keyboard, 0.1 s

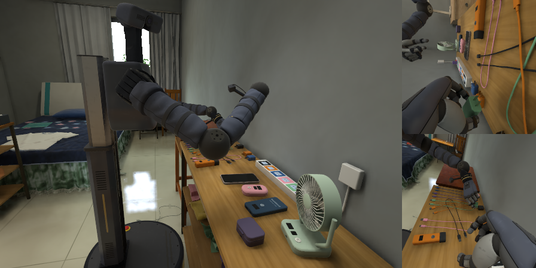R 162 227 887, -32 94 6, 17 -1 99, 27, tips 15 18 124, 15 76 125, 7 43 74, -10 40 66, -21 39 60. L 198 360 1164, 71 70 -5, 2 5 100, 16, tips 15 -25 124, 16 -68 125, 7 -43 65, -9 -41 58, -21 -40 53. Base. Camera 442, 1 28 96, 100 -3 0

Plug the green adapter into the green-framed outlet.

R> d7 f7 w21 e1 j3 x1 L> a7 r6 s22 e2 l3 x15 little 0 -1 -1
